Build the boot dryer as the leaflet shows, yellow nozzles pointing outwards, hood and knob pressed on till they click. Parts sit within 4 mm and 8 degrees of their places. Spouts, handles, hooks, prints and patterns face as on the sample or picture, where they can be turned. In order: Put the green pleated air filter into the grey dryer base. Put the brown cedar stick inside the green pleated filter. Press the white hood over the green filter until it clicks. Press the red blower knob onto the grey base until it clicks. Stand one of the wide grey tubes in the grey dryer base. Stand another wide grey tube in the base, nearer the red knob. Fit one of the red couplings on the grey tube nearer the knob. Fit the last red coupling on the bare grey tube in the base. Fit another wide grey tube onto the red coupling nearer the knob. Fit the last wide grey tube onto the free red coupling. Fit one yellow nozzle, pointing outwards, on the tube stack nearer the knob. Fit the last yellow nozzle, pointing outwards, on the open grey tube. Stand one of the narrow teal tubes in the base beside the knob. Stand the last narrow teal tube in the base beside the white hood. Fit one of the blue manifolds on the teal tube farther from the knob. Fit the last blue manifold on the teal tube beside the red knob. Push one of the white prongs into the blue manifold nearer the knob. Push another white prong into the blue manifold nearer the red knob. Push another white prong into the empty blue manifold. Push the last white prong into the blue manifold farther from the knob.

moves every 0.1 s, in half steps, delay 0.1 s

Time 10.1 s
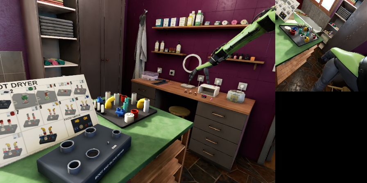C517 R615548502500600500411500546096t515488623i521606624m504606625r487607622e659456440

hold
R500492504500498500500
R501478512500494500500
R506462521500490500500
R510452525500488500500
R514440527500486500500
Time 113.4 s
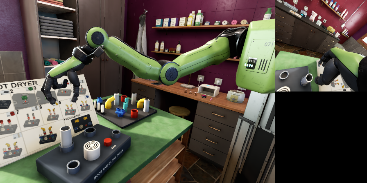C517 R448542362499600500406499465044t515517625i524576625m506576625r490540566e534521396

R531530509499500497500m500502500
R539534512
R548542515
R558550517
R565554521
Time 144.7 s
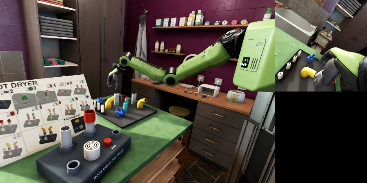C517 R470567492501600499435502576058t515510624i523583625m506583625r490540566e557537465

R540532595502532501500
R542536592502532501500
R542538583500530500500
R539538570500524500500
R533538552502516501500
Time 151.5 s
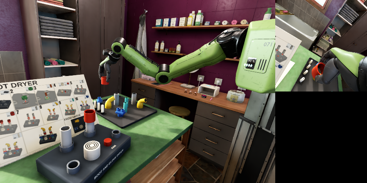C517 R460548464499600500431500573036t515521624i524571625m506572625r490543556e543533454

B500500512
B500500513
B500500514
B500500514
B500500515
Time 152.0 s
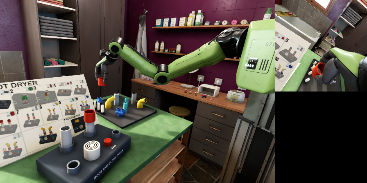C517 R457548456499600500428500570036t515521624i524571625m506572625r490543556e540533450

B500500516
B500500517
B500500518
B500500518
B500500518
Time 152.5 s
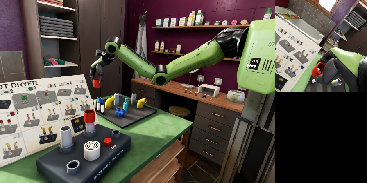C517 R453548445499600500424500565036t515521624i524571625m506572625r490543556e537533444

B500500518
B500500518
B500500518
B500500518
B500500517
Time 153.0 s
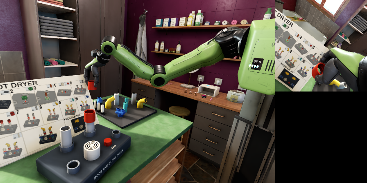C517 R450548433499600500420500560036t515521624i524571625m506572625r490543556e533533437

B500500517
B500500516
B500500515
B500500514
B500500513
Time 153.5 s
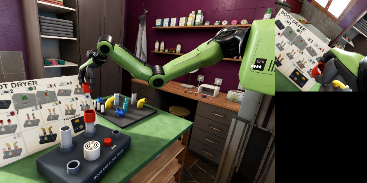C517 R447548421499600500416500555036t515521624i524571625m506572625r490543556e531533431

B500500512
B500500511
B500500510
B500500508
B500500507
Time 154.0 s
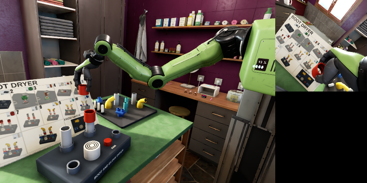C517 R446548413499600500414500551036t515521624i524571625m506572625r490543556e529533426

B500500505
Ri497483495 B500500504
hold
hold
hold
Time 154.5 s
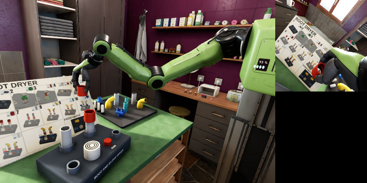C517 R446548409499600500413500550036t515521624i523571625m506572625r490543556e528533424

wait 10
Rt502533489
hold
hold
hold
hold
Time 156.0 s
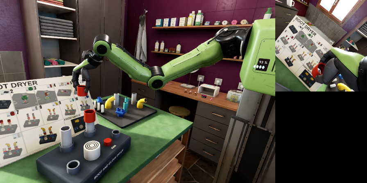C517 R446548410499600500413500550036t515521624i523571625m506572625r490543556e528533424

R500502487500494500500
R501504471501488498500
R501504453501482498500
R500506442500478500500
R499508430500474500500
R500510422500470500500
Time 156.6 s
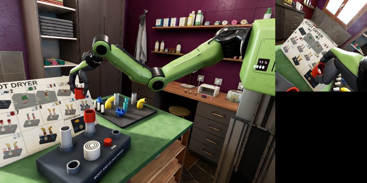C517 R445549401500600500408500539036t515521624i523571625m506572625r490543556e528534420

R501510416500468500500
R503510412500468500500
R504510411500468500500
R506510411499468502500
R506508416499470502500
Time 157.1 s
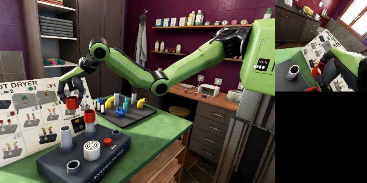C517 R446552380501600500401501511036t515521624i523571625m506572625r490543556e529535407

R508512426500474500500
R506518443500482500500
R504528460500488500500
R503530481499494502500
R501528494
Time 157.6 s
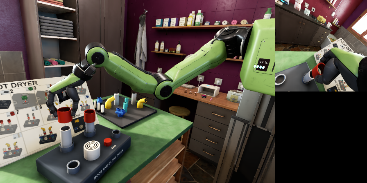C517 R447556363500600500400500491036t515521624i523571625m506572625r490543556e531536398

R500516500t501532490
hold
hold
hold
hold
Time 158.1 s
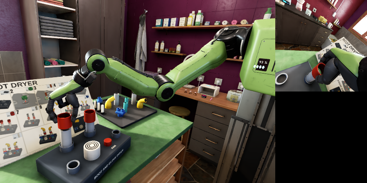C517 R447560362500600500401500490036t514521624i523571625m506572625r490543556e532537398

R501500498501498498500
R501504498
R501508498
R502510501
R502510501t504532489m500483493
R500510500
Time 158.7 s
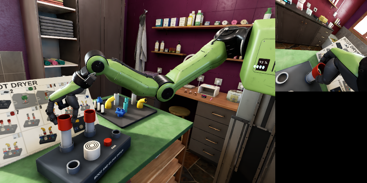C517 R447561362500600500401500489036t514521624i523571625m506572625r490543556e532538397

R500510500500498500500
R500510500
R500514500
R500514500500500500500
R502516501
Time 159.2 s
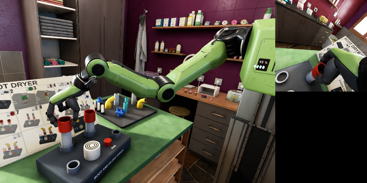C517 R447564362500600501401500488036t515520624i523571625m506571625r490543556e533538398

R503518499
R501520498
R500520500
R502520501
R502520501
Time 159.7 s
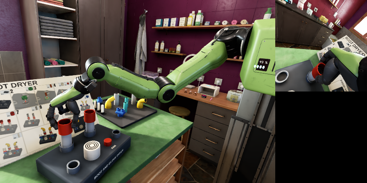C517 R447566362499600500401499488036t515520624i523570625m506571625r490543556e534539398

R503520499
R503522499t503533490i499485496
R502526501
hold
R502522501
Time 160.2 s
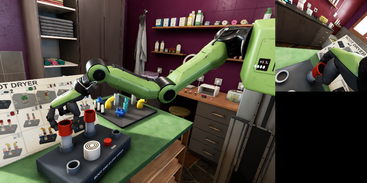C517 R447567362499600500401499488036t515520624i523570625m506571624r490543556e534540398

R502518501
R502514501
R503510499
R501506498
R501504498
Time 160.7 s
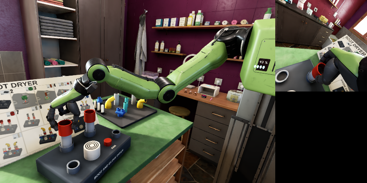C517 R447567362499600500401499488036t515520624i524570625m506571624r490543556e534540398

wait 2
Rt502517497i499492499m500492498
R502502501t500501500i500499500m500499500
Rt500499500i500502500m500501500
Rt500498500i500503500m500503500
Rt500497500i500504500m500504500
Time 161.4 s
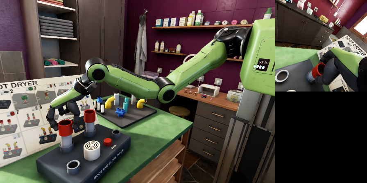C517 R447567362500600500401500488040t515518624i524572625m506573625r490543556e534540398

Rt500492500i500508500m500508500r500499502
Rt500494500r500499505
Rt500497500r500499506
R499496497t500502500i500499500m500499500r500499505
R499484497i500499500r500499505
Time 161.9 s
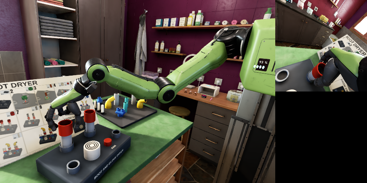C517 R447567362500600501401500488054t515512624i524580625m507581625r490542561e534540398

R501470498r500499504
R504456500t500501500
R509450500500502500500
R522456500r500500501
R534468499
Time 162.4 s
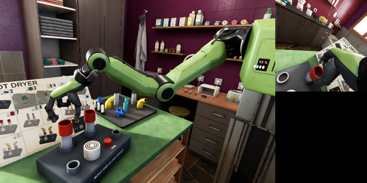C517 R449558362500600500401500489050t515514624i524579625m507579625r490540565e532538397

R537482498499500502500
R530488499
R516496499
R505498498500500500500
hold
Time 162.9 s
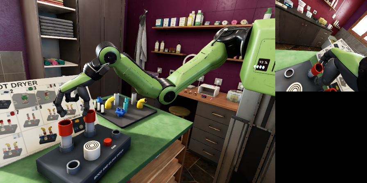C517 R455554362499600499401499489050t515514624i524579625m507579625r490540566e535541399

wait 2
B500500495
B500500485
B500500473
R498500504 B500500463
B500500453
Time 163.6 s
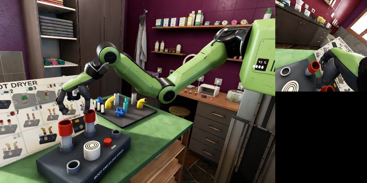C517 R455554368499600500400499493050t515514624i524579625m507579625r490540566e535541403

B500500444
R502498501 B500500436
B500500430
R501500503 B500500426
B500500422
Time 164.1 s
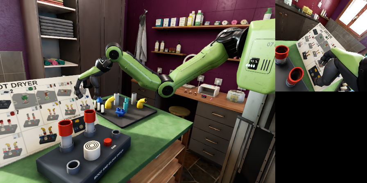C517 R454554408499600500401499514050t515514624i524579625m507579625r490540566e541541424

B500500419
B500500417
B500500418
B500500420
B500500424
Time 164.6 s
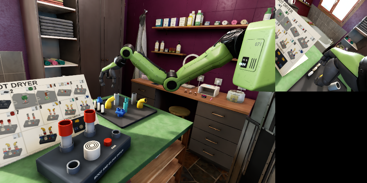C517 R468554460499600500409499542050t515514624i524579625m507579625r490540566e555541451

B500500429
B500500435
B500500442
B500500451
B500500461
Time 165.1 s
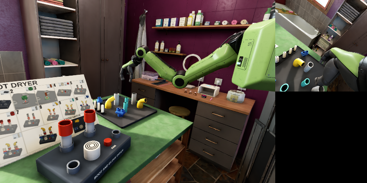C517 R492554501499600500423499564050t515514624i524579625m507579625r490540566e574541469

R499500497 B500500472
B500500482
R497500496
hold
hold
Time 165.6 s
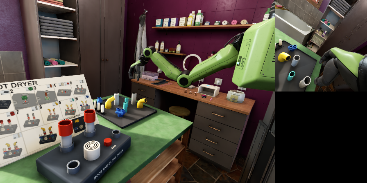C517 R503554514499600500429499571050t515514624i524579625m507579625r490540566e582541475

hold
hold
hold
R504516495
R507536490499498497500
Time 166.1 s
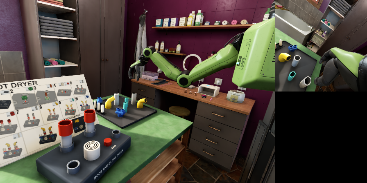C517 R503554513499600500429499570050t515514624i524579625m507579625r490540566e581541475

R508556488
R506566492
R504570495500498500500
R501564498
R500552500500498500500
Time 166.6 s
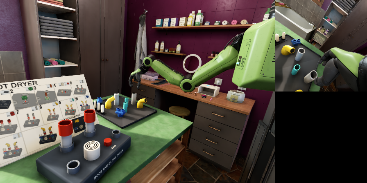C517 R504569511500600500428500569050t515514624i524579625m507579625r490540566e586547472

R500538500
R500522500
hold
hold
hold
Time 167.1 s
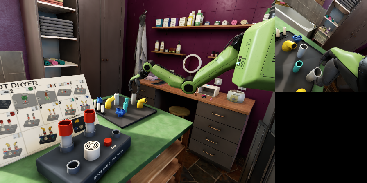C517 R504577511500600500427500569050t515514624i524579625m507579625r490540566e589550471

hold
R500512500
R500526500500498500500
R500532500
R500528500
R501522498
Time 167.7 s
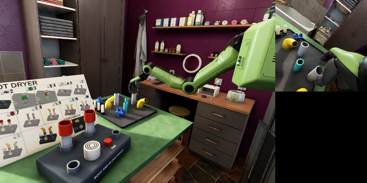C517 R504581512500600500427500568050t515514624i524579625m507579625r490540566e589550470

R501516498
R500508500
hold
R500500500
hold
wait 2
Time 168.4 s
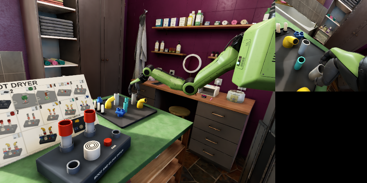C517 R504584511500600500427500568050t515514624i524579625m507579625r490540566e590551470

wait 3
R502500501t500505500i500495500m500496500
hold
R500502500t500505500i500495500m500496500
Rt500504500i500495500m500496500
Rt500504500i500495500m500496500
Rt500504500i500495500m500496500
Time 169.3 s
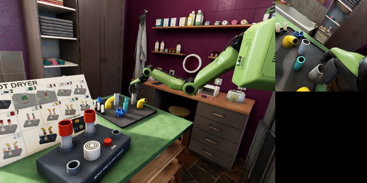C517 R505585512500600500427500568038t515520624i524572625m506573625r490540566e590551470

Rt500504500i500495500m500496500
Rt500504500i500495500m500496500
Rt500501500i500499500m500496501
Rt500499500i500501500m500499501
Rt501513497i499494498m500496498r500500499
